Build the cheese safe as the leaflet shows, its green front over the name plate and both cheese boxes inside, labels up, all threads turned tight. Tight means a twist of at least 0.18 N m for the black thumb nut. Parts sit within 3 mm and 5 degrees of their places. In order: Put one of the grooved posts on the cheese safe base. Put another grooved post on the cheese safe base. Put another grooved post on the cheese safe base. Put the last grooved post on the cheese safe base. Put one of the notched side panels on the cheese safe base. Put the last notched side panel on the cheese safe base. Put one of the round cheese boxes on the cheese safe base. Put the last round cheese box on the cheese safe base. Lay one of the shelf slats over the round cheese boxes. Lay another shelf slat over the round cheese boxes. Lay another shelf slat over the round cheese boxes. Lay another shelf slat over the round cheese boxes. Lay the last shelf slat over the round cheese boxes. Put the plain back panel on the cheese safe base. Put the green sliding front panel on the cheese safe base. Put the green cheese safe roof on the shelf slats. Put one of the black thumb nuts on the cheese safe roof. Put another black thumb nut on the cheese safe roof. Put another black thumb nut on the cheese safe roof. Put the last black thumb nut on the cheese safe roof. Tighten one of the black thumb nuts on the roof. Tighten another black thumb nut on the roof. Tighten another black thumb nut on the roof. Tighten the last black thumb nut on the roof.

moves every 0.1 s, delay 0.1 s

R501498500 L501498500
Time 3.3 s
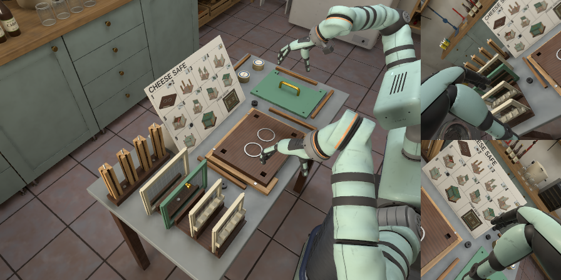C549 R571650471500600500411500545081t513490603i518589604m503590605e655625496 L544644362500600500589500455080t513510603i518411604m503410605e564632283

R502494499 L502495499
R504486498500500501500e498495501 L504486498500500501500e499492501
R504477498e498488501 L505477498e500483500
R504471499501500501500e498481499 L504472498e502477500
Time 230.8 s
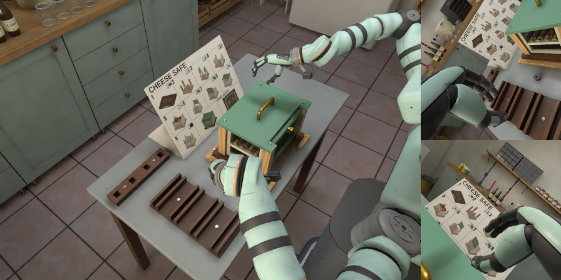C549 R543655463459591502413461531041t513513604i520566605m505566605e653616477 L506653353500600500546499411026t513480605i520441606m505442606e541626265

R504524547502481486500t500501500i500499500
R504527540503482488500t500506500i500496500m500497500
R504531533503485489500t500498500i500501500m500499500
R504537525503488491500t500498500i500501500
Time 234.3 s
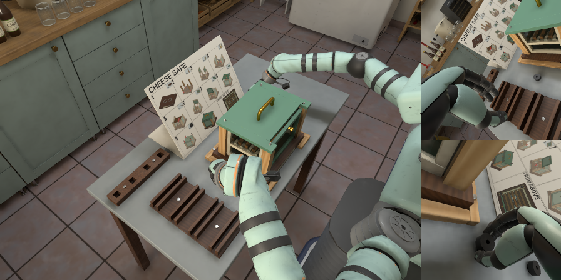C549 R547719501500600500402500478025t513521604i520558605m505558605e635656480 L506653353500600499546499411026t513480605i520441606m505442606e541626265

R501479498t500501500i500499500m501500500
R501468498t501506499i500498499m500499499
R501458497t501511497i499496498m500497498e499477501
R501449496t501514496i499494498m499494498e499472500
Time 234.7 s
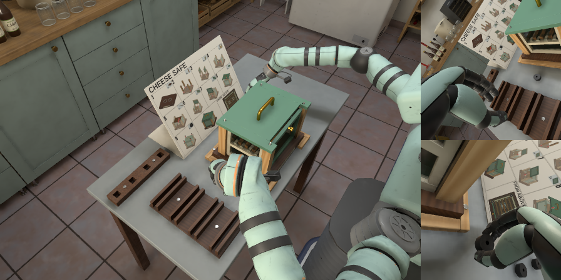C549 R547708500500600500402500478023t513521604i520557605m506556605e636652481 L506653353500600499546499411026t513480605i520441606m505442606e541626265

R501442496500499500500t501512497e500472498
R501440496t501512497i499493498m500494498
R501442495500499499500
R501451492500498499500
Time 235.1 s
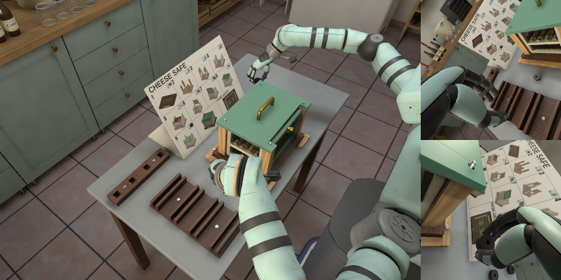C549 R547687499499600501403500477021t513523604i520556605m505556605e638638480 L506653353500600499546499411026t513480605i520441606m505442606e541626265

R501460487499496500500i499493499
R501469475499494500500
R500475463500491500500e501485496
R500479453500488500500e499486496
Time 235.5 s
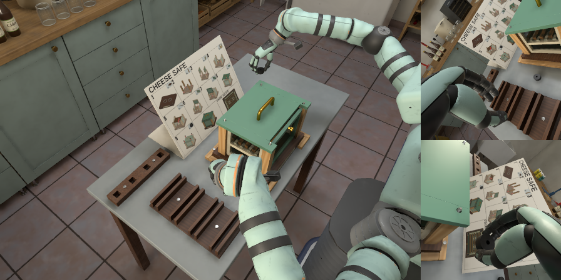C549 R547668490500600500405500470021t513523604i520556605m506556605e638631479 L506653353500600499546499411026t513480605i520441606m505442606e541626265

R500481445500486500500e497489496
R499482442500485500500e494490494
R499483441499484500500e490490493
R499485440499484499500
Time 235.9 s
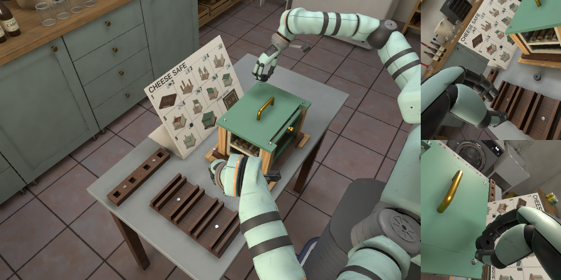C549 R547660467500600501413500451021t513523604i520556605m506556605e639624477 L506653353500600499546499411026t513480605i520441606m505442606e541625265

R499487441499484500500
R499492440499484500500
R500497439499484500500
R499502439499484500500e478498488
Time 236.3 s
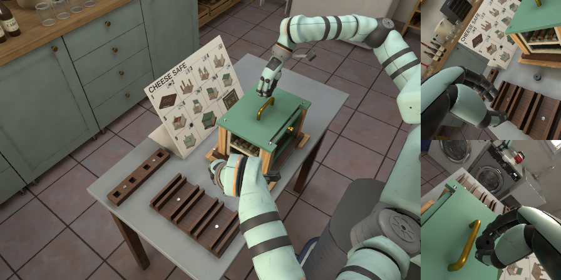C549 R546656441500600501427501431021t513523604i520556605m506556605e633621473 L506653353500600499546499411026t513480605i520441606m505442606e541626265

R499506440499485500500
R500509443499485500500
R500510447499486500500
R501509458499489500500
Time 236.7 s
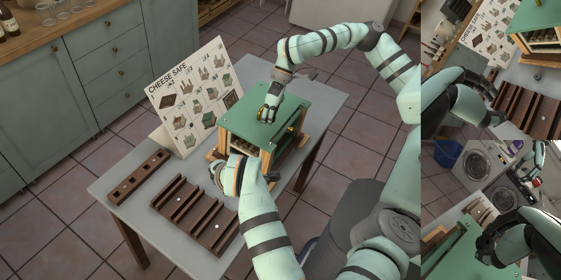C549 R545659415500600501445501416021t513523604i520556605m506556605e623620468 L506653353500600499546499411026t513480605i520441606m505442606e541626265

R501506470500492500500
R501502484
R502499495499499501500
R502499500
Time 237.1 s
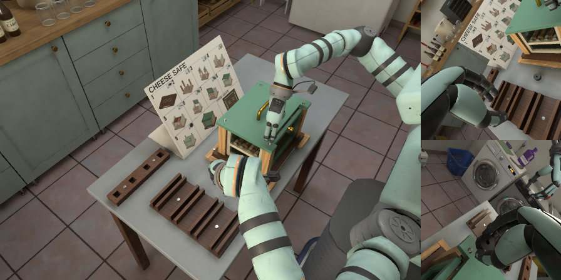C549 R545662404500600501453501412021t513523604i520556605m506556605e616622463 L506653353500600500546499411026t513480605i520441606m505442606e541626265

hold
hold
hold
hold
hold
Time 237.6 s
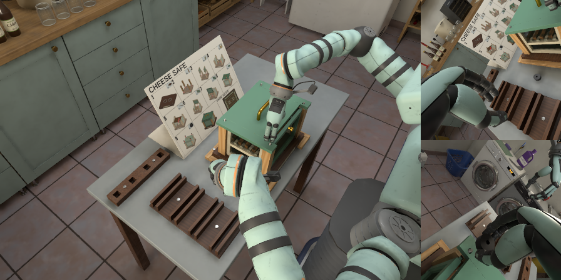C549 R545662404500600500454500411021t513523604i520556605m506556605e616622463 L506653353500600500546499411026t513480605i520441606m505442606e541626265

R502499501
hold
hold
hold
R502505501497499498500e498506501
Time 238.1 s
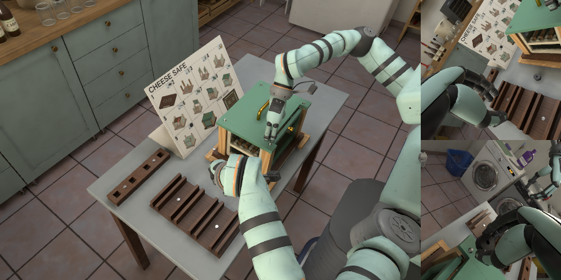C549 R545662404500600500453500411021t513523604i520556605m506556605e616622463 L506653353500600500546499411026t513480605i520441606m505442606e541626265

R502512502495499496500e498511503
R501512502
R501510501
R502506500
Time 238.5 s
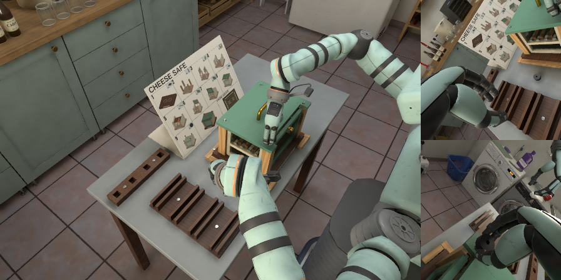C549 R545667404504600496454498411021t513523604i520556605m506556605e615625464 L506653353500600499546499411026t513480605i520441606m505442606e541626265

R502505499
R502502500
hold
hold
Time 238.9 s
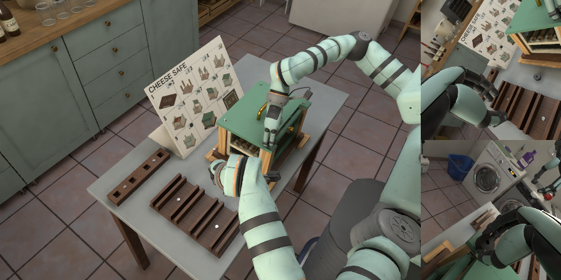C549 R545669404503600496454498411021t513523604i520556606m506556605e615627465 L506653353500600500546499411026t513480605i520441606m505442606e541626265

R502498500499511500500
R502499500500525500500
R503499500500539500500
R503499500500550500500e519442479
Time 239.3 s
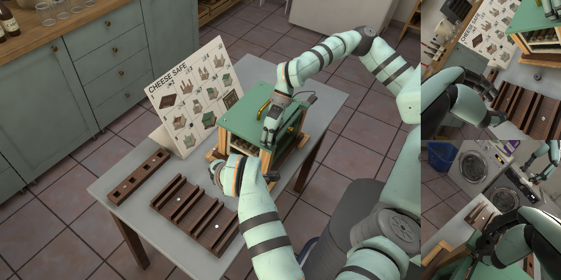C549 R545669404503600495439498421021t512523604i520556606m506556605e618623465 L506653353500600500546499411026t513480605i520441606m505442606e541626265

R503499500500554500500
R503498499500554500500
R503499500500555500500e498452439
R502499501501557500500e488477453
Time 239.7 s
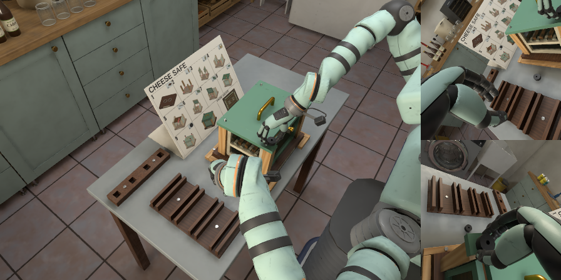C549 R546669404499600494400499497021t512523604i520556605m506556605e625596449 L506653353500600500546499411026t513480605i520441606m505442606e541626265

R501498501501556501500e480493462
R501498500501551501500e478500465
R502498500502532500500
R502498499502512500500
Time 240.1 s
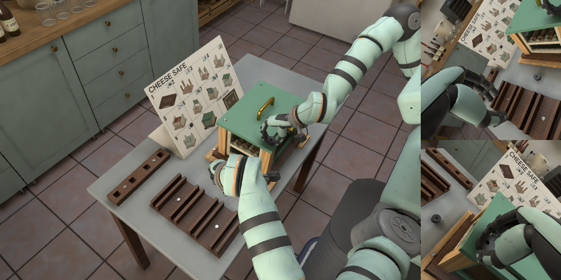C549 R545669404495600495423499563021t512522604i520556605m506556605e619590431 L506653353500600499546499411026t513480605i520441606m505442606e541625266

hold
hold
Rt502510498i499495499m499495499 L502505506t500501500i500499500m500499500
Rt501504499i500498499m500498499 L502514512t500506500i500494500m500494500
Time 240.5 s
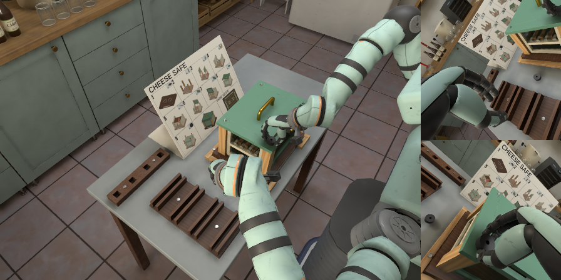C549 R546669404495600498430498571021t512522604i520556606m506556605e618589428 L506653354500600500546500411026t513480605i520441606m505442606e541625265

Rt500499500i500501500m500501500 L503523518
Rt500499500i500501500 L504531524t500504500
R502497500t500498500i500502500m500502500 L505539530
R502496500t500498500i500502500m500502500 L505543533
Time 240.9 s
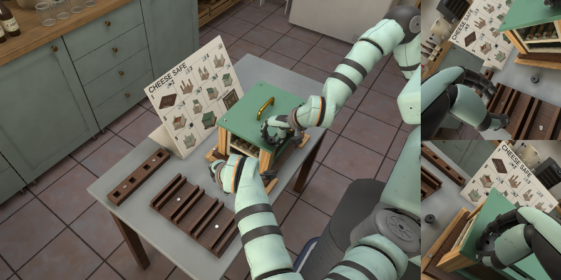C549 R546669404495600498430498571024t512521604i520558606m505558605e617589427 L507666363501600499546499411036t512485605i520436606m505436606e537626270

R502488500t500495500i500506500m500505500 L506546535e477504532
R502479501500499500500i500504500e505501512 L506547536
R507473507500498500500t501497500e509502522 L505546536
R512473514500497500500m500501500 L505546536501500501500
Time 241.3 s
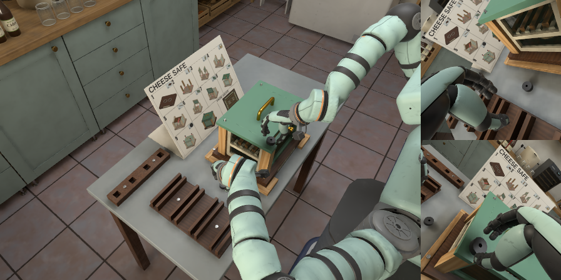C549 R546663404495600498429498570033t512517604i520562606m506562605e619589430 L508687378501600499546499411037t512485605i520435606m505436606e527628283

R520481524500495499500 L506545535
R527489532500493499500 L505542532
R533494540500491499500 L504534526
R538496546501489499500 L504524519
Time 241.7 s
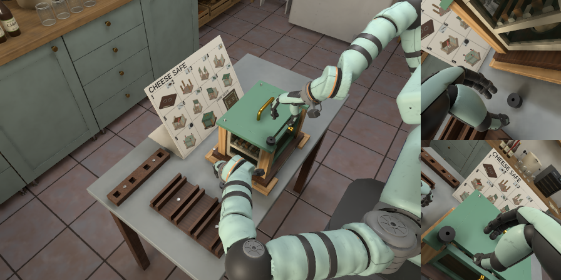C549 R555656416495600497423498564034t513516604i520563606m506563605e630588443 L510706393501600499546499411037t512485605i520435606m505436606e518636300

R541496549501488499500 L503512511
R541496550501489498500
R541497550501489498500
R540497549501489498500
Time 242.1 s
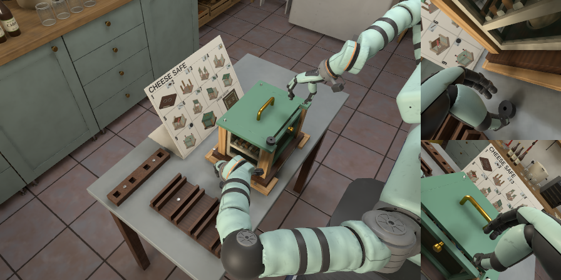C549 R572655438497600498413498549034t513516604i520563606m506563605e654596464 L510711397500600500546500411037t512485605i520435606m505436606e516641306

R540497550501488498500
R540497550501488498500
R539497548501489499500
R537496545501490499500
